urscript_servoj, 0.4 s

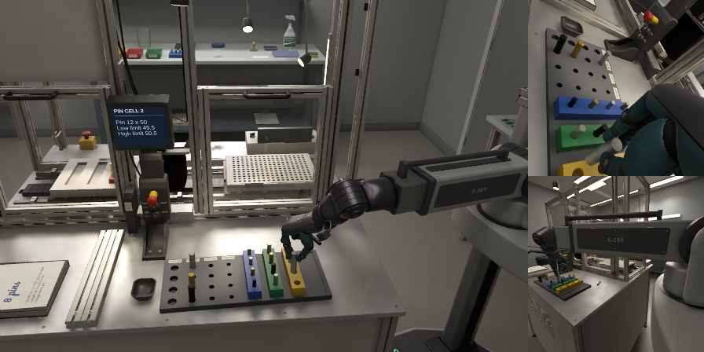R joints -1 93 53 -31 -71 58, 662 -71 1026, 1 -1 -100, 61 -80 1, 8, tips 15 36 121, 23 60 122, 6 59 123, -8 28 64, -17 31 56. Torso joints 697. Base. Camera 1042 682 1718, -32 -81 -49, -94 35 2
servoj([-0.0175, 1.6213, 0.053, -0.5461, -1.2436, 1.0170])
rq_move(232)
set_thumb([0.015, 0.036, 0.121])
set_index([0.023, 0.060, 0.122])
set_middle([0.006, 0.059, 0.123])
set_ring([-0.008, 0.028, 0.064])
set_little([-0.017, 0.031, 0.056])
set_torso([0.697])
set_base([0.000, 0.000, 0.0000])

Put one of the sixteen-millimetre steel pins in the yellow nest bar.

servoj([-0.0294, 1.6074, 0.042, -0.5483, -1.2456, 1.0312])
rq_move(255)
set_thumb([0.016, 0.045, 0.118])
set_index([0.023, 0.056, 0.122])
set_middle([0.006, 0.054, 0.120])
set_ring([-0.008, 0.029, 0.063])
set_little([-0.017, 0.032, 0.057])
set_base([0.000, 0.000, -0.0002])
